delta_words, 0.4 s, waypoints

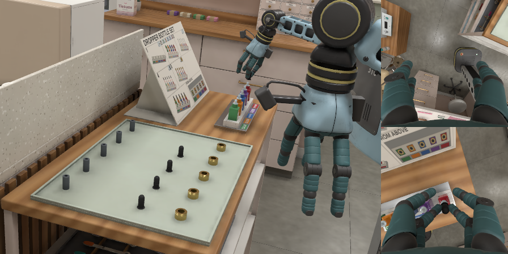R 256 463 1742, -28 94 19, 56 0 83, 29, tips 19 -23 131, 19 23 131, -19 14 133, -19 -12 132. L 192 297 583, 0 100 0, -6 0 100, 112, tips 19 66 131, 19 -66 131, -19 -66 131, -19 66 131. Base. Camera 1459, 4 38 93, 99 -10 0

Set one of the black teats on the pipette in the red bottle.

R down 5 tipaway 0 open 1t500501500i500500500m500495498r500506498 L right 0 B500500500
